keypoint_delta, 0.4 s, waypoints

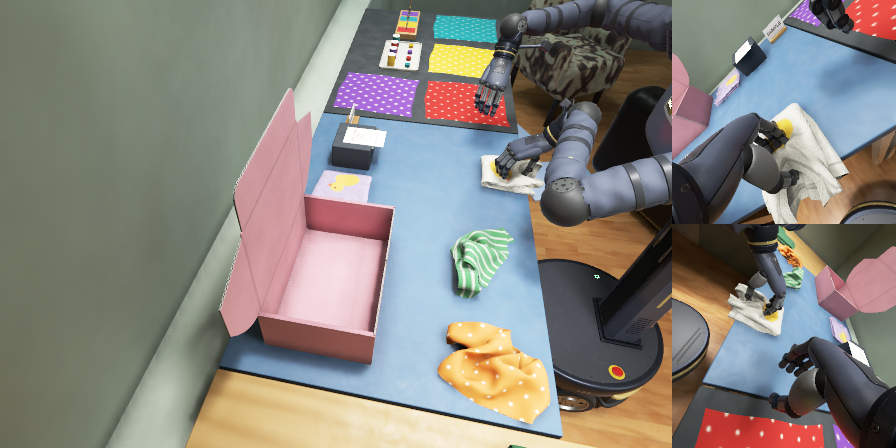R 471 696 1121, 0 100 0, -43 0 -90, 40, tips 15 19 124, 21 74 125, 4 75 125, -12 75 122, -28 77 109. L 495 764 904, 2 100 -1, 97 -3 -23, 42, tips 15 -19 125, 21 -74 126, 4 -77 125, -13 -73 121, -28 -75 109. Base. Camera 1588, 0 73 68, 100 1 0

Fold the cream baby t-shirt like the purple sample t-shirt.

R500500500502500504498500496t500500500i500500500m500500500r500500500l500500500 L508501497518495496510503499t500501500i500500500m499502501r500496500l500497500 B500500500
